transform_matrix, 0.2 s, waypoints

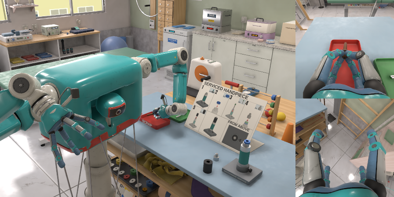R 350 -353 447, 74 20 -64, -2 -95 -31, 126, tips 0 -73 123, 72 0 123, 0 72 123, -72 0 123. L -64 549 71, -87 19 -45, -17 75 64, 6, tips 0 9 123, 10 0 124, 0 -10 123, -10 0 123. Base. Camera 906 -789 869, -56 73 -39, 79 61 0
right matrix: 0.674 -0.017 0.739 0.350 -0.241 -0.950 0.198 -0.353 0.699 -0.312 -0.644 0.447; gripper: 0.126; thumb: 0.000 -0.073 0.123; index: 0.072 0.000 0.123; middle: 0.000 0.072 0.123; ring: -0.072 0.000 0.123
left matrix: -0.459 -0.166 -0.873 -0.064 -0.630 0.754 0.188 0.549 0.626 0.636 -0.451 0.071; gripper: 0.006; thumb: 0.000 0.009 0.123; index: 0.010 0.000 0.124; middle: 0.000 -0.010 0.123; ring: -0.010 0.000 0.123
base: 0.000 0.000 0.000

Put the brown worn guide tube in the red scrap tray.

right matrix: 0.674 -0.017 0.739 0.350 -0.241 -0.950 0.198 -0.353 0.698 -0.312 -0.644 0.446
left matrix: -0.459 -0.165 -0.873 -0.064 -0.629 0.754 0.189 0.547 0.627 0.636 -0.450 0.066; gripper: 0.000; thumb: 0.000 -0.004 0.114; index: -0.013 0.000 0.109; middle: 0.002 0.011 0.109; ring: 0.009 0.000 0.111
